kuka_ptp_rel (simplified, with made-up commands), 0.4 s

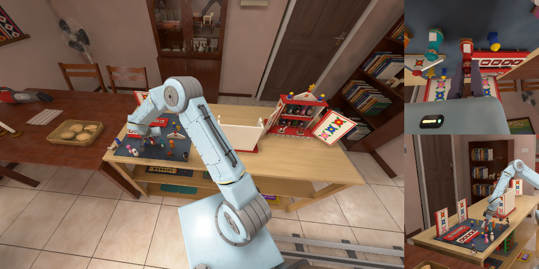R joints -14 48 27 94 -69 45 71, 597 288 94, 33 -3 -94, 11 99 0, 13. Torso joints 525. Base. Head -19 49. Camera 14 159 709, 62 -21 -76, -32 -95 0

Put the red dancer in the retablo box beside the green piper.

PTP_REL {A1 1.25, A2 -2.32, A3 0.02, A4 -0.76, A5 3.84, A6 3.75, A7 2.02}
GRIP(0.0)
